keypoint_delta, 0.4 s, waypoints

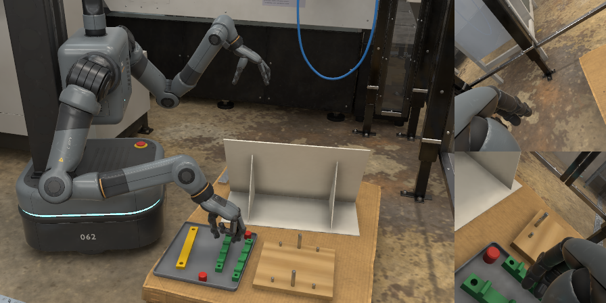R 3 794 1121, 0 100 -1, 99 0 -17, 33, tips 16 22 123, 26 71 125, 6 72 125, -13 40 66. L 92 543 1737, 0 100 0, -100 0 -7, 96, tips 17 13 122, 29 -106 123, 6 -107 125, -18 -107 121. Base. Camera 1000, 0 43 90, 100 -1 0

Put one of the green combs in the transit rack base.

R499535499512500500490499502t500505500i499493500m500494500r500500499 B500500500
